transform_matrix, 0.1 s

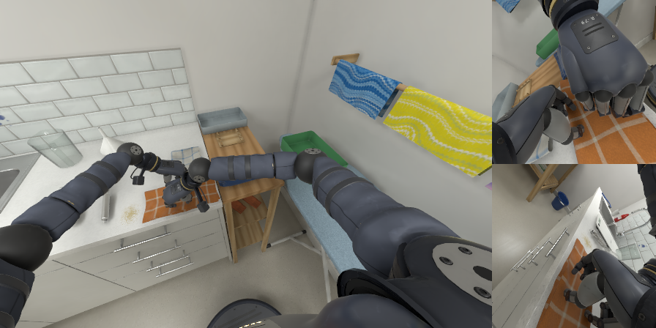R 533 83 931, 29 0 -96, 1 100 0, 20, tips 15 22 124, 15 71 125, 7 43 75, -10 41 66, -21 39 60. L 618 73 930, 0 0 -100, 0 100 0, 20, tips 15 -22 124, 15 -71 125, 6 -43 74, -10 -40 66, -21 -39 59. Base. Head -20 46. Camera 126 -28 1494, 66 -24 -72, -34 -94 0
right matrix: -0.957 0.010 0.291 0.533 0.010 1.000 -0.001 0.083 -0.291 0.002 -0.957 0.931; gripper: 0.020; thumb: 0.015 0.022 0.124; index: 0.015 0.071 0.125; middle: 0.007 0.043 0.075; ring: -0.010 0.041 0.066; little: -0.021 0.039 0.060
left matrix: -1.000 0.003 -0.001 0.618 0.003 1.000 -0.002 0.073 0.001 -0.002 -1.000 0.930; gripper: 0.020; thumb: 0.015 -0.022 0.124; index: 0.015 -0.071 0.125; middle: 0.006 -0.043 0.074; ring: -0.010 -0.040 0.066; little: -0.021 -0.039 0.059
base: 0.000 0.000 0.000
head: -0.350 0.797

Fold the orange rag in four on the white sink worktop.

right matrix: -0.957 0.011 0.291 0.533 0.011 1.000 -0.002 0.083 -0.291 0.002 -0.957 0.930; middle: 0.006 0.044 0.075
left matrix: -1.000 0.002 -0.001 0.618 0.002 1.000 -0.002 0.073 0.001 -0.002 -1.000 0.929; index: 0.015 -0.072 0.125
